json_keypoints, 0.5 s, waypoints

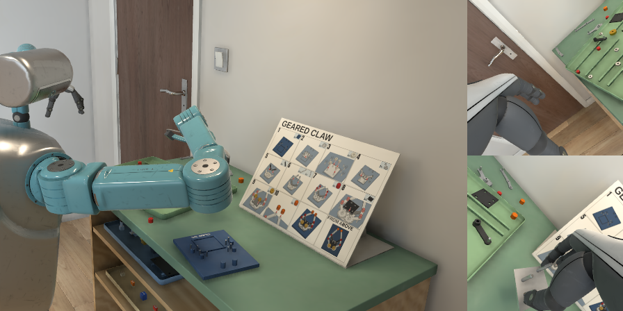R 576 -259 105, 1 -1 -100, 100 -6 1, 29, tips 16 16 125, 16 75 125, 6 45 62. L 491 392 205, 0 0 -100, -99 15 0, 96, tips 15 12 123, 21 -106 124, 4 -106 125. Base. Camera -318 -1095 574, 72 62 -30, 66 -75 5
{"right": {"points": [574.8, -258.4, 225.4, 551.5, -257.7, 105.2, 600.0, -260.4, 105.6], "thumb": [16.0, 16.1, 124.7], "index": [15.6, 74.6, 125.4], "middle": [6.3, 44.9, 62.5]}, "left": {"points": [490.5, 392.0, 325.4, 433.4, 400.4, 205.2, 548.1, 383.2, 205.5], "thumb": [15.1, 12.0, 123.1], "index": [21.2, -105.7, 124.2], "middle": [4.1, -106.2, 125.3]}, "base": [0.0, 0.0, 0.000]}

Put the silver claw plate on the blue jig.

{"right": {"points": [531.0, -296.1, 228.2, 518.3, -304.1, 108.0, 546.9, -287.4, 108.4], "thumb": [18.3, 44.6, 118.3], "index": [18.6, 48.2, 117.6], "middle": [6.3, 44.9, 62.4]}, "base": [0.2, -0.1, 0.000]}
